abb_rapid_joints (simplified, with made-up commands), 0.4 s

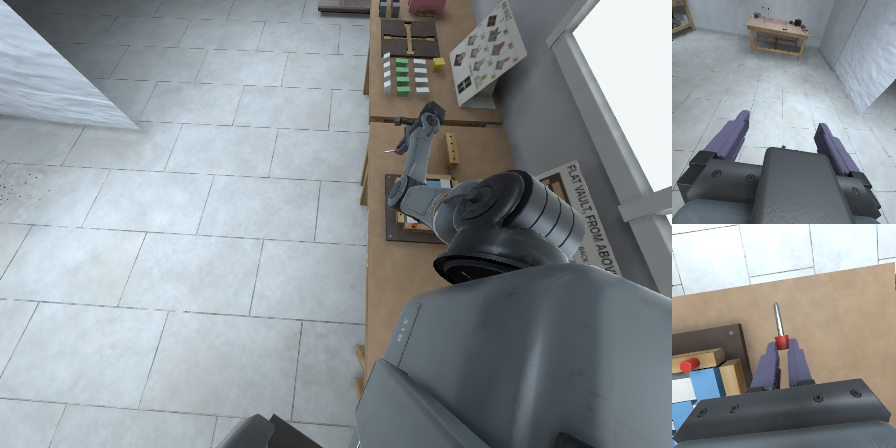R joints 19 22 82 65 11 -90 61, 246 -754 93, 27 4 -96, 43 -90 9, 16. L joints 29 8 20 128 -12 -88 8, 566 424 578, 88 31 -35, 32 -95 -2, 94. Torso joints 528. Base. Head -62 69. Camera 186 -50 875, 17 -32 -93, -88 -47 0
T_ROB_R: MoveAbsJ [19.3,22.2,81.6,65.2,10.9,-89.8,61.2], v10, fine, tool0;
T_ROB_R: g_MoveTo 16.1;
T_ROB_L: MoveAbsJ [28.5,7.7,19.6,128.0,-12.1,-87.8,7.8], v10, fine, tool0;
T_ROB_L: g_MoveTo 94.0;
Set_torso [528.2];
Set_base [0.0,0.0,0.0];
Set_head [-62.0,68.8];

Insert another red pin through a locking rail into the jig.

T_ROB_R: MoveAbsJ [4.1,1.1,71.3,99.3,6.4,-85.2,53.4], v400, fine, tool0;
T_ROB_R: g_MoveTo 0.2;
T_ROB_L: MoveAbsJ [28.6,7.6,19.7,128.0,-12.2,-87.8,7.7], v10, fine, tool0;
Set_base [0.0,0.1,0.0];
